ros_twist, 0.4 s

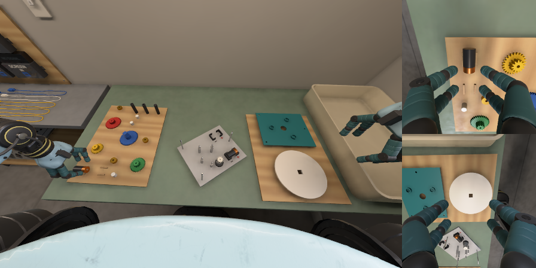R 311 -413 1039, 0 0 -100, -100 0 0, 64, tips 19 -40 131, 19 40 131, -19 40 131, -19 -40 131. L 278 471 866, 0 0 -100, 100 -2 0, 35, tips 19 26 130, 19 -25 131, -19 -25 131, -19 25 131. Base. Camera 121 3 1352, 55 2 -84, 4 -100 0

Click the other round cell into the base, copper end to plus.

right_twist: {linear: {x: 0.000, y: 0.000, z: 0.000}, angular: {x: 0.00, y: 0.00, z: 0.00}}
right_gripper: {position: 0.064}
right_thumb: {thumb_x: 0.000, thumb_y: 0.000, thumb_z: 0.000}
right_index: {index_x: 0.000, index_y: 0.000, index_z: 0.000}
right_middle: {middle_x: 0.000, middle_y: 0.000, middle_z: 0.000}
right_ring: {ring_x: 0.000, ring_y: 0.000, ring_z: 0.000}
left_twist: {linear: {x: 0.001, y: 0.002, z: -0.059}, angular: {x: 0.00, y: 0.00, z: 0.02}}
left_gripper: {position: 0.035}
left_thumb: {thumb_x: 0.000, thumb_y: 0.000, thumb_z: 0.000}
left_index: {index_x: 0.000, index_y: 0.000, index_z: 0.000}
left_middle: {middle_x: 0.000, middle_y: 0.000, middle_z: 0.000}
left_ring: {ring_x: 0.000, ring_y: 0.000, ring_z: 0.000}
cmd_vel: {linear: {x: 0.000, y: 0.000}, angular: {z: 0.000}}
